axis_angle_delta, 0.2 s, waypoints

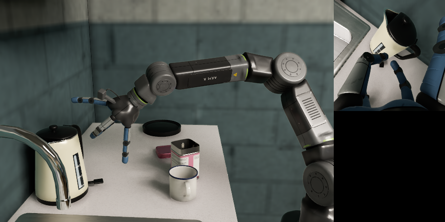R 656 193 203, 70 27 -66, 27 -96 -11, 13, tips 0 -14 146, 114 0 129, 0 15 147, -114 0 129. Camera 65 935 555, 42 -86 -29, -90 -44 0

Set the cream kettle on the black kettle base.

position: 2.0 0.8 -0.1; rotation: 0.50 -0.66 -0.56 1.4; gripper: 1.3; index: 0.0 0.0 0.0; middle: 0.0 0.1 0.0; ring: 0.0 0.0 0.0
